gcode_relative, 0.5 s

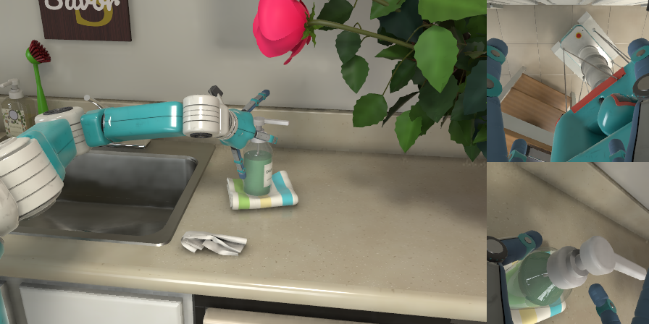R 163 -794 156, 29 -83 -47, -95 -32 -2, 65, tips 0 -39 123, 94 0 110, 0 39 123, -92 0 112. L 288 -42 327, 0 0 -100, 0 -100 0, 126, tips 0 73 123, 73 0 123, 0 -73 123, -73 0 123. Camera -657 -147 578, 73 -54 -42, -60 -80 0

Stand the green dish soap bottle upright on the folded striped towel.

T1 G91 G1 X-11.9 Y32.0 Z18.5 A0.0 B0.0 C0.0 S65.8
T1 M100 (ring) -2.1 0.0 -1.0
